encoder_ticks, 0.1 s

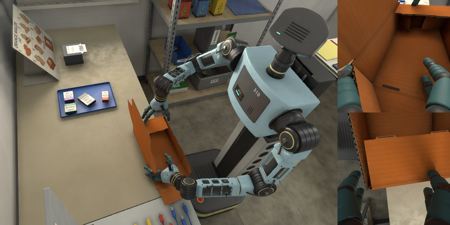R joints 14 38 -29 116 43 -96 38, 412 -195 828, 11 12 -99, 99 2 11, 112, tips 18 -66 131, 19 68 130, -19 66 131, -19 -67 131. L joints 0 10 -13 91 66 -60 16, 466 40 781, 33 -80 -50, -93 -36 -3, 101, tips 19 60 131, 19 -58 132, -19 -60 131, -19 62 131. Torso joints 707. Base. Camera 677 475 1794, -28 -56 -78, -95 29 13
2207,2481,1722,3365,2540,951,2478,112,18,-66,131,19,68,130,-19,66,131,-19,-67,131,2052,2165,1903,3078,2794,1371,2229,101,19,60,131,19,-58,132,-19,-60,131,-19,62,131,707,0,0,2048

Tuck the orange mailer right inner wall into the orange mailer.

2168,2488,1775,3316,2642,1037,2372,71,19,-66,131,19,21,136,-19,66,131,-19,-66,131,2054,2164,1896,3067,2780,1393,2196,84,19,60,131,19,-48,134,-19,-60,131,-19,42,134,706,0,0,2048
